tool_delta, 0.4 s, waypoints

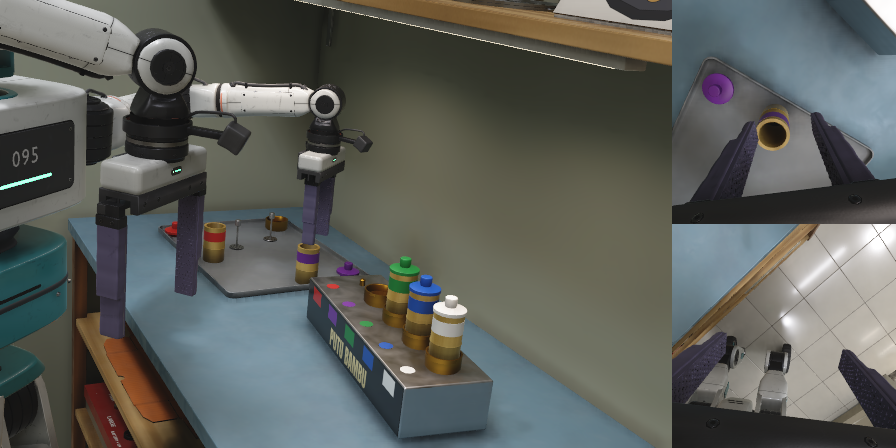R -164 377 879, 0 100 0, -38 0 -92, 128. L 9 522 1628, 0 100 0, -36 0 -93, 61. Base. Camera 637, 3 29 96, 100 -9 0

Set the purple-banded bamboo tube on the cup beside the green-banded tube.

R500500500500500500500 L482482504500500500500 B500500500
